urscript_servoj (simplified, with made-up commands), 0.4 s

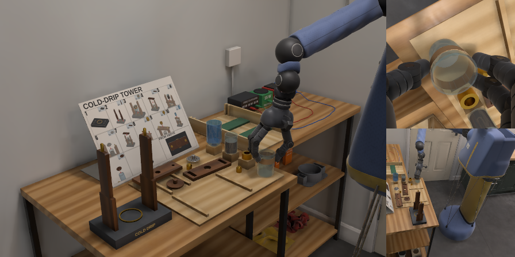R joints 80 55 -107 124 -59 -21 97, 588 -224 858, 13 18 -98, 55 81 22, 53, tips 0 -38 176, 15 37 178, -15 36 178. Torso joints 808. Camera -163 981 1560, 62 -68 -39, -75 -66 -2
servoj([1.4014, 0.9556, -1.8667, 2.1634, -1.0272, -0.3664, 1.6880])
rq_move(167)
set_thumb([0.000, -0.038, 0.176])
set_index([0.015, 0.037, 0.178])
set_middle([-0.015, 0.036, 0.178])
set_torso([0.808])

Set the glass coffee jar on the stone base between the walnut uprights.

servoj([1.4821, 0.9499, -1.8531, 2.2145, -1.0913, -0.3176, 1.7865])
rq_move(192)
set_thumb([0.000, -0.023, 0.173])
set_index([0.015, 0.025, 0.176])
set_middle([-0.015, 0.025, 0.175])
